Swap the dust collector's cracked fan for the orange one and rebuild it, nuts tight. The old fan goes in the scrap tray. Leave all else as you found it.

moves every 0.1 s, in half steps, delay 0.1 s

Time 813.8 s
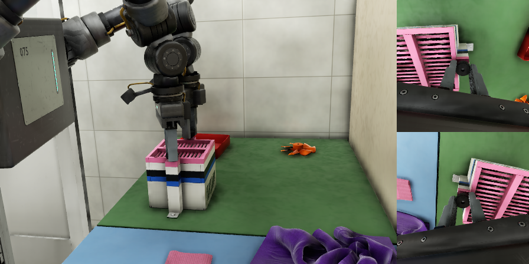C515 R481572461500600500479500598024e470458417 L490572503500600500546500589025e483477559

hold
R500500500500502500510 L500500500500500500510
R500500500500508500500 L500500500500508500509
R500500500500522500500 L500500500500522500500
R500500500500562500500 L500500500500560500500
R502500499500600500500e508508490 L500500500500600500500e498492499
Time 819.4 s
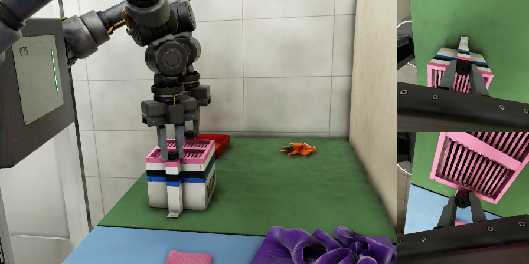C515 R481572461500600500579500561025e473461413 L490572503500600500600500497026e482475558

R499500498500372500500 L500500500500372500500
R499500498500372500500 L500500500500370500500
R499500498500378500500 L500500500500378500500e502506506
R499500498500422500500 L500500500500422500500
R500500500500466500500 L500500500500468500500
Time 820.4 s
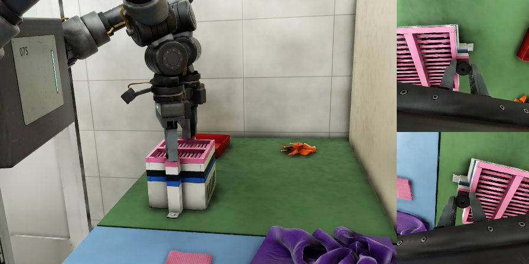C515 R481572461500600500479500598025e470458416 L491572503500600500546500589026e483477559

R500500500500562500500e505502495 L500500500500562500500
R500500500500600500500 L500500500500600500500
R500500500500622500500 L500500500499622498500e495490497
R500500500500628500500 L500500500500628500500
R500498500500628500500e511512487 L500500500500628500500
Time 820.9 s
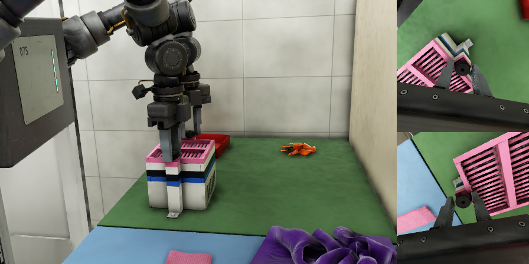C515 R481572461500600500549500587034e471459414 L491572503500600500593500537034e482476558

R499500498500628500500 L500500500500628500500
R500500500500628500500 L500500500500628500500e496490495
R500502500500628500500 L500500500500630500500
R500500500500628500500e509514493 L499498498500630500500
R499500498498630501500 L498500501500630500500
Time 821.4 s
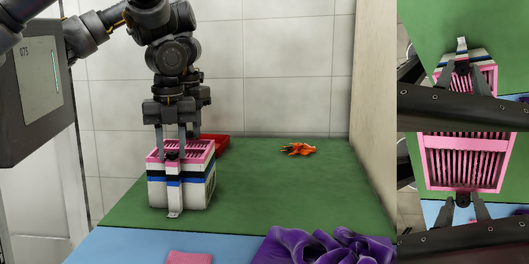C515 R481572460500600500599500484034e475464410 L491572503500600500566500425034e481474557

R500498500500628500500 L498500501500626500500e496490495
R500500500500628500500 L500500500499626498500
R500500500500628500500e511514493 L502500499499628498500e494488493
R500500500500628500500 L500500500500628500500
R500500500500628500500 L500500500500628500500
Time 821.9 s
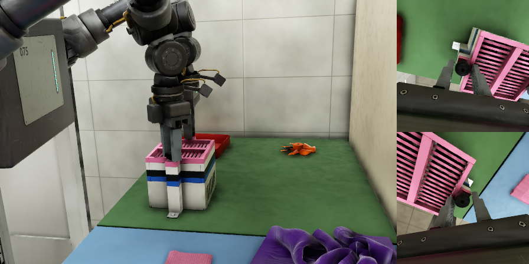C515 R481572461500600500530500405034e478468408 L491572503500600500463500407034e481471556

R500500500498628501500e509516493 L500500500500630500500e497492497
R500500500498628501500 L500500500500628500500
R498500501500628500500e507514496 L500500500500628500500
R500500500500630500500 L500500500500628500500
R500502500500628500500 L500500500500628500500e496488493
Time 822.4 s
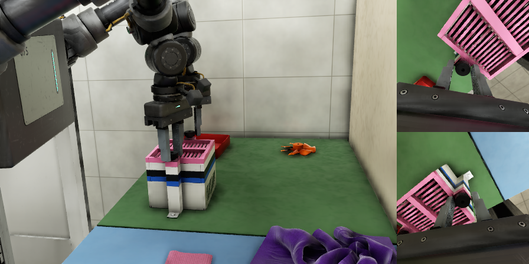C515 R481572461500600500436500423034e480471406 L491572503500600500402500481034e480470555

R500502500500628500500 L500500500500630500500
R500500500500628500500e507514494 L500500500500628500500
R500500500500628500500 L500500500500628500500
R500500500500622500500 L500498500500620500500
R500500500500580500500 L500498500500580500500
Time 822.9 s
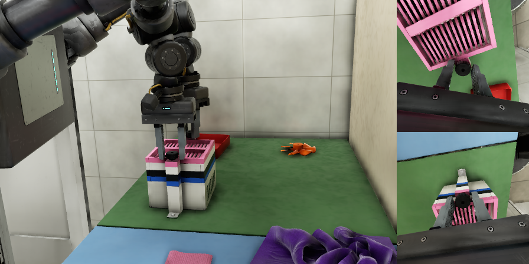C515 R481572461500600500403500524034e482476405 L490572503500600500440500580034e479468554

L500500500
R500500500500506500500 Le499494496
hold
hold
hold
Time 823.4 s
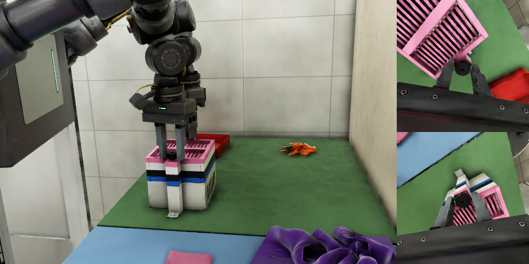C515 R481572461500600500412500547034e483477404 L490572503500600500461500592034e479467554

R500500500500492500466 L500500500500492500466
R500500500500478500500e495490504 L500500500500478500500
R500498500500438500500 L500500500500440500500
R500498500500400500500 L500500500500400500500
R500498500500378500500 L500498500500376500500e503506503
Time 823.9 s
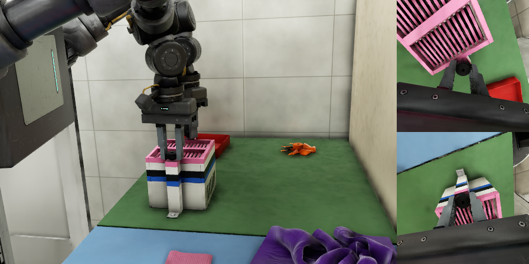C515 R481572461500600500402500520026e482476405 L491572503500600500437500578026e479468554

R500498500500372500500 L500498500500372500500
R500498500500370500500e489478507 L500498500500372500500
R499498498500370500500 L500498500500372500500
R499498498500372500500 L500498500500372500500e501504502
R499498498500370500500 L500498500500370500500
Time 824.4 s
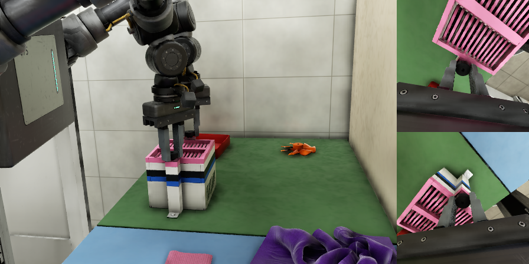C515 R482572461500600500438500422026e480472406 L490572503500600500402500479026e480470555

R498498499500370500500e488480509 L500498500500370500500
R498498499500372500500 L500498500500372500500
R498498499500372500500 L500498500500370500500e501502504
R498498499500372500500 L500498500500370500500
R498498499500370500500e488480509 L500498500500372500500
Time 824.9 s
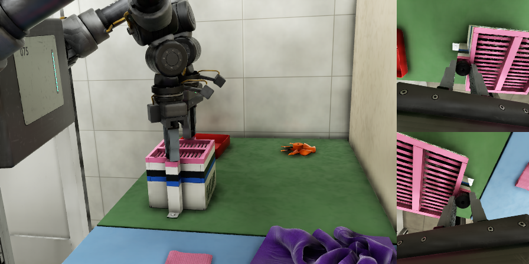C515 R482572461500600500552500415026e477467409 L490572503500600500487500401026e481472556

R499498498500370500500 L500498500500372500500
R499498498500370500500e486480510 L500498500500370500500e502506506
R499498498500372500500 L500498500500372500500
R499498498500372500500 L500498500500372500500
R499498498500372500500e488482509 L500500500500372500500e502506506
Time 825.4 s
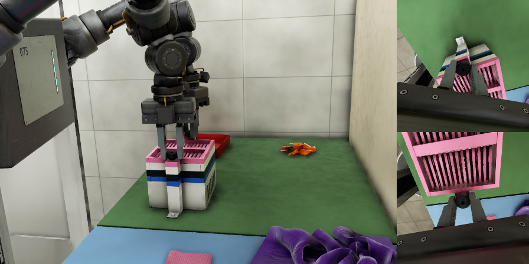C515 R481572461500600500600500499026e475464411 L490572503500600500577500436026e482473557

R499498498500372500500 L500500500500372500500
R499498498500372500500e485482514 L500498500500372500500
R499498498500372500500 L500498500500372500500
R499498498500372500500 L500498500500370500500e501504504
R499498498500372500500 L500498500500372500500
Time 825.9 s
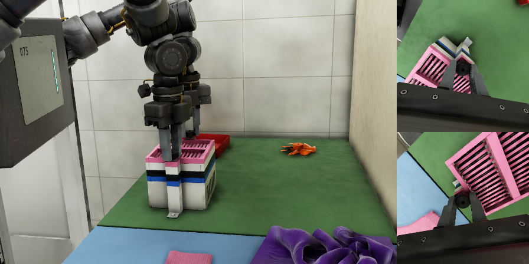C515 R481572461500600500546500589026e472460414 L490572503500600500592500540026e482476558

R499498498500378500500e485484514 L500498500500380500500
R499498498500420500500 L500498500500420500500
R499498498500466500500 L500498500500464500500
hold
hold
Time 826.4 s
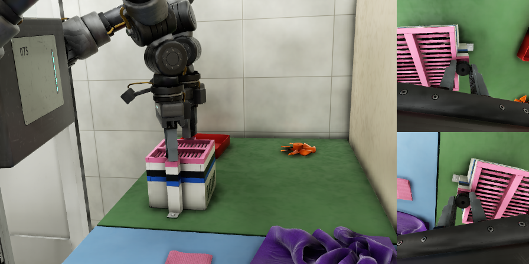C515 R481572461500600500479500598026e469457417 L491572503500600500545500589026e483477559

hold
R499498498500508500510 L500500500500508500510
R499498498500522500508 L500500500499522498508
R499498498500558500500 L500500500499558498500e497492497
R500500500500594500500 L500498500500594500500
R501500502500614500500 L500498500500612500500
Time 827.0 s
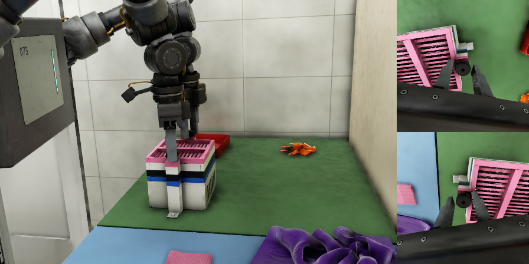C515 R481572460500600500505500600034e471458415 L491572503500600500567500574034e482476559

R501500502500618500500e511514489 L500500500500616500500e496492495
R500500500500616500500 L500502500500618500500
R500500500500618500500e509512489 L500500500502618499500
R500500500500618500500 L500498500500618500500
R500500500500618500500 L499498498500618500500e496490495
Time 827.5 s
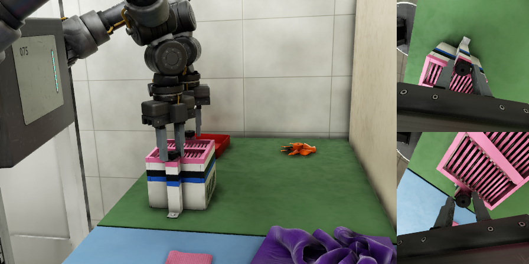C515 R481572461500600500588500548034e473462412 L491572503500600500598500482034e482474558

R500500500500618500500 L500500500500620500500
R498500501500618500500e510512491 L498500501500620500500
R500500500500618500500 L498500501500618500500
R500500500500618500500 L500500500499616498500e496490495
R500500500500618500500 L500500500499618498500
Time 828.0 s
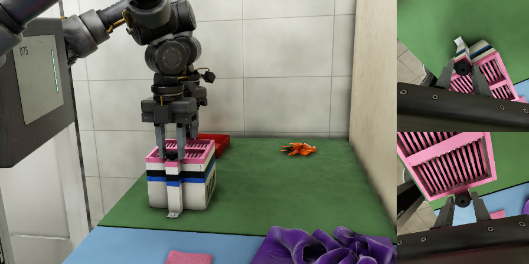C515 R481572461500600500591500459034e476465410 L490572503500600500544500410034e481473557

R500500500500618500500e506512492 L500500500500618500500
R499500498500618500500 L500500500500618500500
R500500500500618500500 L500500500500618500500e496490495
R500500500498618501500 L500498500500618500500
R500500500498618501500 L500500500500620500500
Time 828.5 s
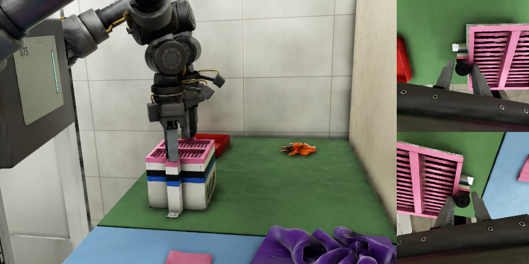C515 R481572460500600500512500401034e478469407 L490572503500600500447500415034e481471556

R500500500500620500500e507512494 L500500500500620500500e496492495
R500500500500618500500 L500500500500618500500
R498500501500618500500 L500498500500618500500
R500500500500618500500 L500500500500616500500e496492495
R500498500500618500500 L500500500500618500500
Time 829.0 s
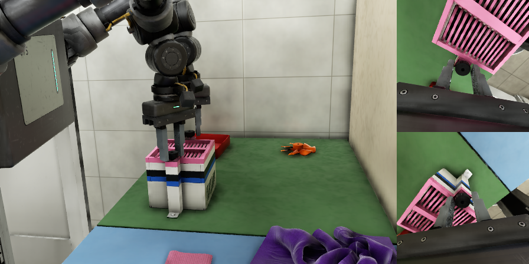C515 R481572460500600500421500438034e480473406 L490572503500600500400500502034e480469555

R500500500498610501500e505510496 L500500500500610500500
R500500500500572500500 L499500498500572500500
R500500500500530500500 L500500500500530500500
R500500500500506500500
hold
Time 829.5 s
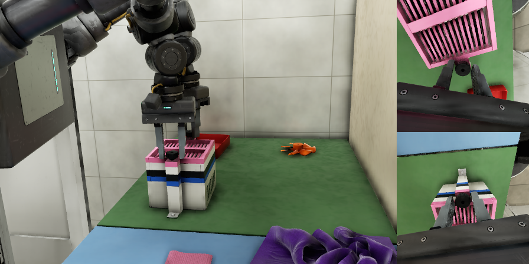C515 R481572460500600500400500507034e481475405 L490572503500600500427500569034e479468554

R500500500
R500500500500496500466 L500500500500496500466
R500500500500488500500 L500500500499488498500
R500498500500462500500 L500498500499462498500
R500498500500422500500 L500498500498424501500e501504502
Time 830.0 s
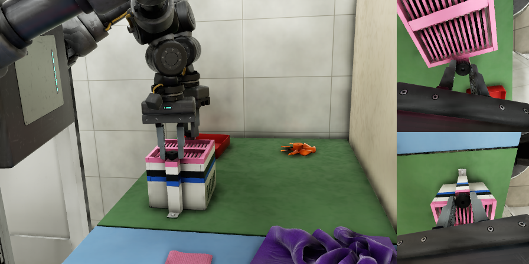C515 R481572461500600500400500501026e481475405 L491572503500600500423500564026e479468554

R500498500500394500500 L500498500498394501500
R500498500500384500500e490480509 L500498500500384500500
R498498501500382500500 L500498500500382500500
R498498501500380500500 L500498500500380500500e501504504
R498498501500382500500 L500498500500382500500
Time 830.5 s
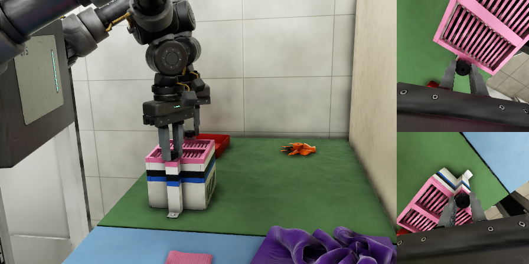C515 R482572461500600500447500415025e479471407 L490572503500600500405500468026e480470556

R498496501500382500500e491482505 L500498500500382500500
R498496499500382500500 L500496500500382500500
R498496499500382500500e489480507 L500496500500382500500e501502504
R498496499500382500500 L500496500500380500500
R498496499501382502500e488480508 L500496500500382500500
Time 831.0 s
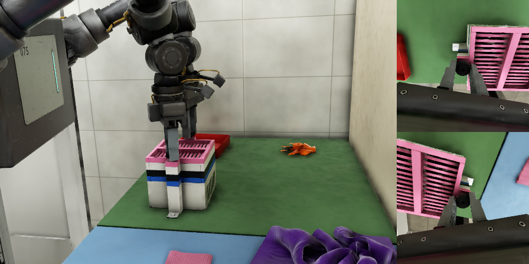C515 R482572461500600500536500407025e478468408 L490572503500600500469500405026e481471556

R498496499501380502500 L500496500500382500500
R498496499500382500500 L500496500500382500500e500502506
R499496498500384500500 L500496500500382500500
R499496498500382500500e488482508 L500496500500382500500
R499494498500382500500 L500494500499382498500
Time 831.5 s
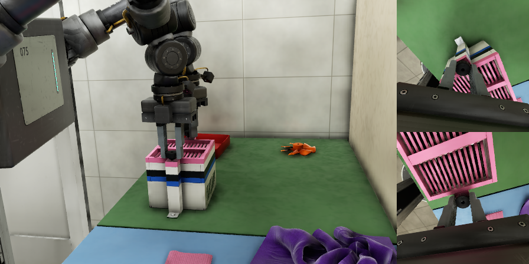C515 R481572461500600500600500492025e475463411 L490572503500600500572500431026e481473557

R499494498500382500500 L500494500499382498500e499500504
R499494498500380500500 L500494500500380500500
R499494498500382500500e486480510 L500494500500382500500
R499494498500382500500 L500496500500382500500
R499500498500382500500 L500500500500382500500e501504504
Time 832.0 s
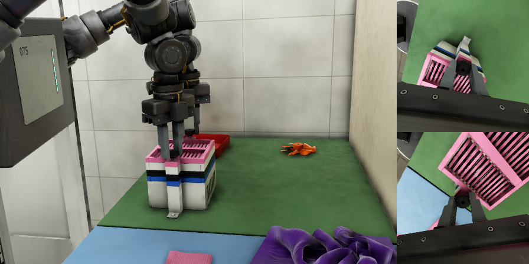C515 R481571461500600500558500581025e472459414 L491571503500600500597500526026e482475558

R502500499500382500500 L500500500500382500500
R502500499500380500500e486486516 L500498500500382500500
R500498500500406500500 L500500500500406500500
R500498500500450500500 L500500500500450500500
R500500500
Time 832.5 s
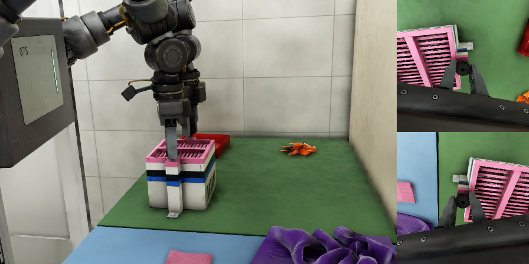C515 R481571461500600500481500598025e469457416 L491571503500600500548500588026e482476559

hold
hold
R499480498 L501482502500502500500
R495466497500502500500 L505464509500508500500
R479472485499504498500 L518460528500522500500e475470530
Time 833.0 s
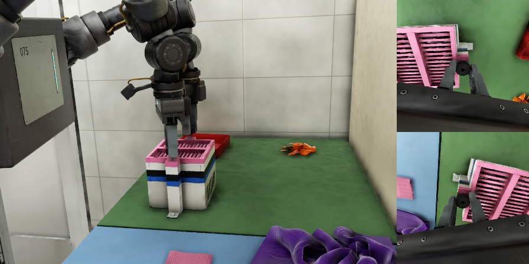C515 R481569460499600500479500598025e469456416 L491569504500600500546500589026e482476559

R460494474500506500500 L532472549500538500500e474480542
R436528470498510501500 L541506559500548500500e485506545
R421558476498512501500 L541546557500552500500e500532537
R416584488498512501500 L534588547500560500500e517556522
R424596502501514502500e552584546 L524612533499566498500e526570512
